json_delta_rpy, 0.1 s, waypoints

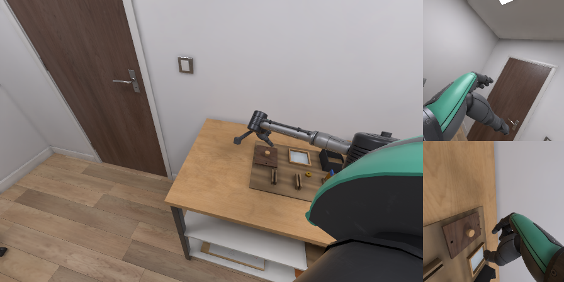R 477 -571 132, -33 -56 -76, 92 -36 -14, 27, tips 15 18 125, 15 76 126, 6 44 74, -10 40 66, -22 39 59. L 381 459 682, 69 -71 -15, -69 -58 -44, 96, tips 15 12 123, 21 -106 124, 4 -106 125, -13 -107 122, -28 -104 102. Base. Head -30 41. Camera 76 -42 667, 65 -37 -66, -50 -87 0

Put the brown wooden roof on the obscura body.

{"right": {"position": {"x": 3.2, "y": -0.9, "z": -7.6}, "rotation": {"roll": -4.0, "pitch": -0.6, "yaw": -3.9}, "thumb": {"thumb_x": 0.3, "thumb_y": -1.3, "thumb_z": -0.9}, "index": {"index_x": 0.4, "index_y": -0.2, "index_z": -0.8}, "middle": {"middle_x": -0.1, "middle_y": 0.1, "middle_z": -0.4}, "ring": {"ring_x": 0.0, "ring_y": -1.0, "ring_z": -1.1}, "little": {"little_x": 0.1, "little_y": 0.1, "little_z": 0.0}}, "left": {"position": {"x": 0.2, "y": 0.5, "z": -0.2}, "rotation": {"roll": 0.1, "pitch": 0.1, "yaw": 0.1}}, "base": {"forward": -0.1, "left": -0.4, "turn_left": 0.0}, "head": {"pan": 0.1, "tilt": -0.1}}
